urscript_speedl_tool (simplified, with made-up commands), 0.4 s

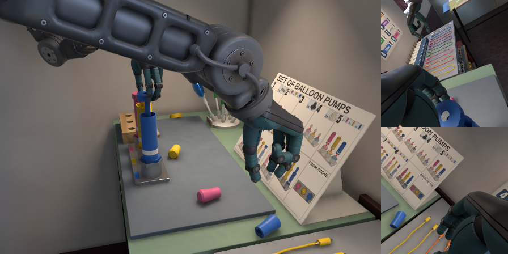R 120 275 473, -1 100 0, 85 1 52, 26, tips 15 26 125, 24 67 126, 6 68 125, -10 40 66. L -120 258 851, 0 100 0, -57 0 82, 44, tips 15 -16 124, 24 -76 125, 6 -75 125, -10 -42 56. Base. Camera 1285, 0 38 92, 100 1 0

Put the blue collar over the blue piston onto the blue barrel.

right: speedl(in_tool([0.000, 0.000, 0.000, 0.00, 0.00, 0.00]), a=5)
right: rq_move(185)
right: set_thumb([0.000, 0.000, 0.000])
right: set_index([0.000, 0.000, 0.000])
right: set_middle([0.000, 0.000, 0.000])
right: set_ring([0.000, 0.000, 0.000])
left: speedl(in_tool([0.000, 0.001, 0.024, 0.02, 0.00, 0.00]), a=5)
left: rq_move(177)
left: set_thumb([0.000, 0.000, 0.000])
left: set_index([0.000, 0.000, 0.000])
left: set_middle([0.000, 0.000, 0.000])
left: set_ring([0.000, 0.000, 0.000])
set_base([0.000, 0.000, 0.000])
